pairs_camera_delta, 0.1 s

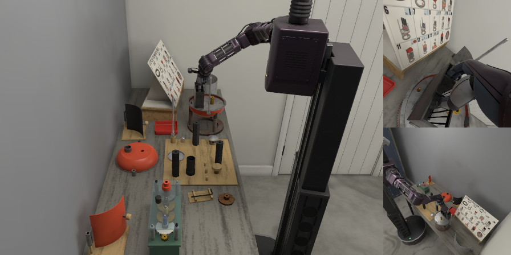R 38 -206 1759, -10 86 50, -3 -51 86, 38, tips 12 14 104, 20 65 106, 5 65 105, -9 36 47, -18 35 42. Base. Camera 983, 3 -85 -52

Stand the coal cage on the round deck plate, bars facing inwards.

position x=+0 y=+2 z=+0 rotation rx=-0.1 ry=-0.1 rz=+0.1 grip=-14 thumb thumb_x=+1 thumb_y=+4 thumb_z=-1 index index_x=+0 index_y=-2 index_z=-1 middle middle_x=+0 middle_y=-2 middle_z=-1 ring ring_x=+0 ring_y=+0 ring_z=+0 little little_x=+0 little_y=+0 little_z=+0 | base forward=+0 left=+0 turn_left=+0.0
